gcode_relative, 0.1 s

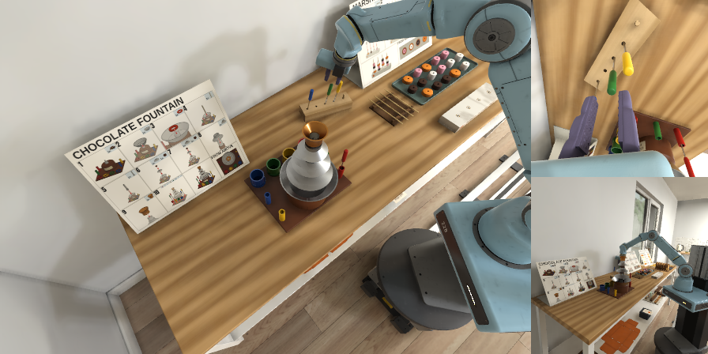R 439 -509 945, 5 -17 -99, -89 45 -12, 27. Camera 659 190 1555, 4 -50 -87, -100 4 -7

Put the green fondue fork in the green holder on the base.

G91 G1 X1.0 Y-0.4 Z-5.1
